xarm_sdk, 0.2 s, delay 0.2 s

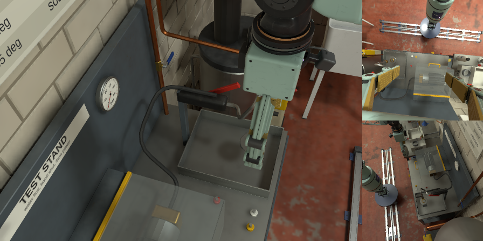R 691 -135 737, 0 2 -100, 4 100 2, 153. Camera 662 314 1337, 26 -56 -79, -94 -34 -7
arm.set_servo_cartesian([691.0, -134.7, 737.0, 178.9, -0.2, 178.0])
arm.set_gripper_position(741)

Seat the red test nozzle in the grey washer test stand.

arm.set_servo_cartesian([701.7, -154.7, 674.8, 171.6, -2.4, 165.0])
arm.set_gripper_position(408)
